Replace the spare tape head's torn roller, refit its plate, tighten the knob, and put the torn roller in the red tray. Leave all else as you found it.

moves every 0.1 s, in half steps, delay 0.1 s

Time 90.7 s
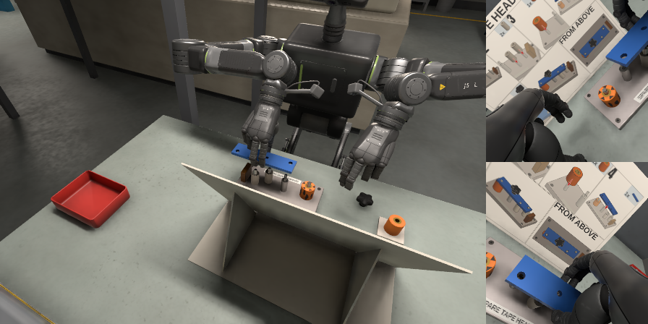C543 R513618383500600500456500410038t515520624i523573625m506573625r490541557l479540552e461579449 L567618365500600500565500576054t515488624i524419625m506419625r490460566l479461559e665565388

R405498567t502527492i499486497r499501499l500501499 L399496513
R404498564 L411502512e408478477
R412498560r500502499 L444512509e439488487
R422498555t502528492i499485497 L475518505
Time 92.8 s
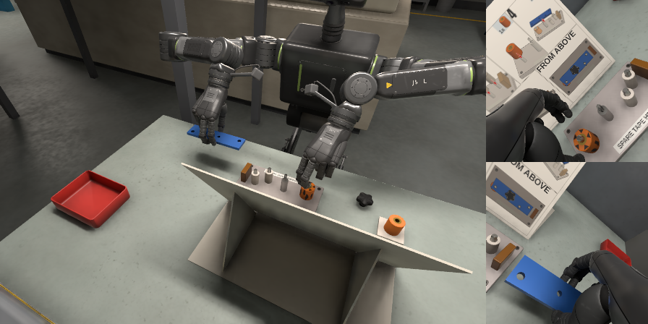C543 R483619404500600500456500410038t515520624i524573625m506573625r490543556l478542551e443585486 L545621368500600500565500576054t515488624i524419625m506419625r490460566l479461559e640558381

L503546502t500494500i500503500m500503500r500500501
L501546503t501485498i499508500m500508499r500500498l500500498
L501536503t500496500i500504500m500504500r499500500l500500501
L502522501t500496500i500508500m500507500r500500501l500500501e496508495
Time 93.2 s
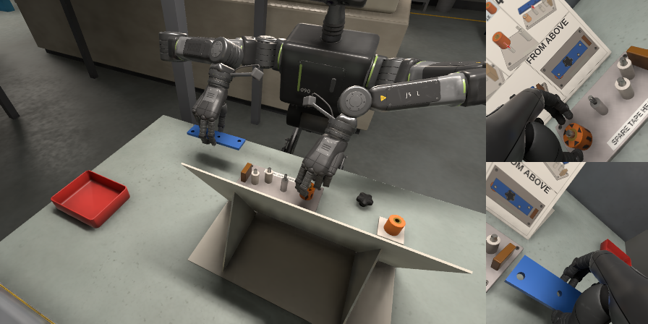C543 R483619404500600500456500410038t515520624i524573625m506573625r490543556l478542551e443585486 L545630368500600500565500576039t515479624i523424625m506424625r490460566l479461559e639563378

Rt504530491i498484496 Lt500505501i501510500m500510501e496500500
Lt501487497i500507499m500506498r500500499l500500499
Lt503470490i498511496m499511495r500500497l500500497
L502498504t504460484i497517494m499516492l501500497
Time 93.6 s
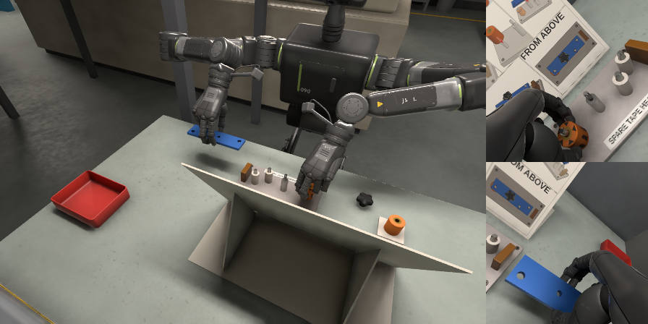C543 R482619404500600500456500410038t516520624i524573625m506573625r490543556l478542551e443585486 L545633368500600500565500576029t515476624i524432625m506431625r490460565l479461559e638563378

Lt504464485i498518494r500500497
L502494501t504463484i498521493m500519492r500500497l501499498
L502482501l500500498
L500466500r500500497l500500498
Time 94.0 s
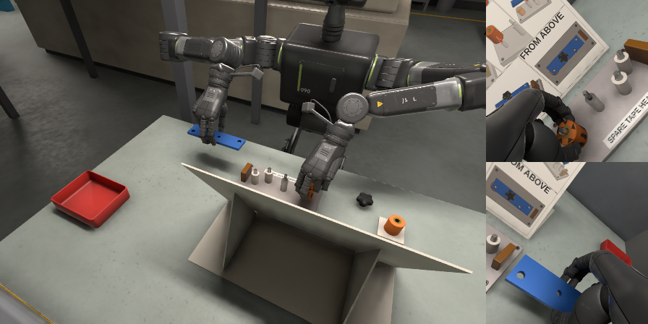C543 R483619404500600500456500410038t516520624i524573625m506573625r490543556l478542551e443585486 L545633368500600500565500576027t516473624i524431625m506431624r490460562l479460556e638563378

L502450501l500500498
L501440503t504464485i497519494m499518493r500499497l500499498
L501438503e505472515
L499440509t503466486i497518494m500517493r500499498l500499498
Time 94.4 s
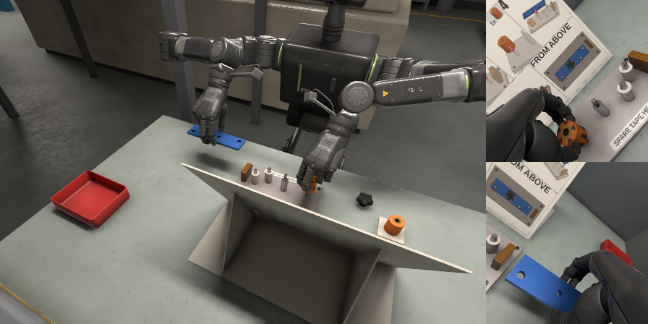C543 R483619404500600500456500410038t516520624i524573625m506573625r490543556l478542551e443585486 L545624368500600500565500576027t515473624i525432625m506431624r490460559l479460553e640560380

L492460535r500499498
L483482563t503467487i497517495m500516494
L478502586t504468487r500499499l500499499
L475512595r499498499e447470509
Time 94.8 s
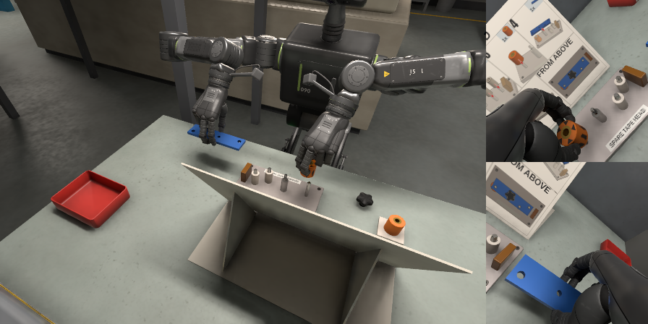C543 R483619404500600500456500410038t516520624i524573625m506573625r490543556l478542551e443585486 L544616374500600500565500576027t515473624i525432625m506431625r490459557l478459552e638555382

L473522597
L475528591t503469488m500516494
L485538569
L491548547i497516495m499515494
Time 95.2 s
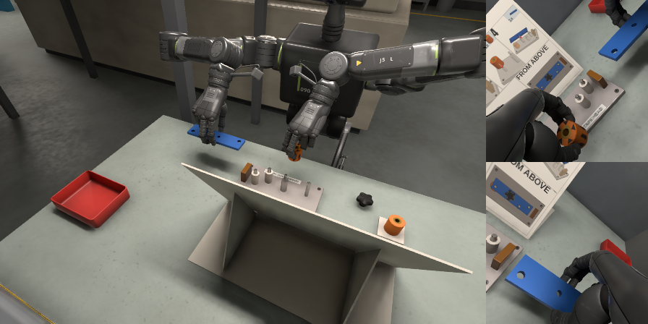C543 R482619404500600500456500410038t516520624i524573625m506573625r490543556l478542551e443585486 L538621395500600499565501576027t515473624i524432625m506431625r490457556l478458551e623550384

L497558524m499515494e459518490
L500558512t504470489e467522488
L501546506i498517495
L502530504t502476492i498513496m500512496
